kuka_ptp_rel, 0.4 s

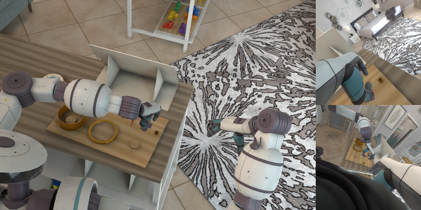R joints 16 74 69 94 110 -115 -43, 417 -698 1083, 0 1 -100, 64 77 1, 119, tips 21 -14 152, 30 130 154, 6 130 154. L joints 133 -6 -90 95 59 -76 74, 611 -403 922, 4 -3 -100, -84 54 -5, 14, tips 24 -34 133, 26 -82 135, 9 -54 92. Torso joints 280. Base. Camera -320 -405 2143, 65 -2 -76, 4 -100 6

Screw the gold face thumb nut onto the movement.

R: PTP_REL {A1 0.07, A2 0.09, A3 0.12, A4 0.04, A5 0.08, A6 -0.07, A7 0.15}
L: PTP_REL {A1 -0.59, A2 -3.61, A3 -1.53, A4 -2.38, A5 -1.19, A6 -1.06, A7 3.55}
L: GRIP(13.8)
SET_torso({t1 -1.2})
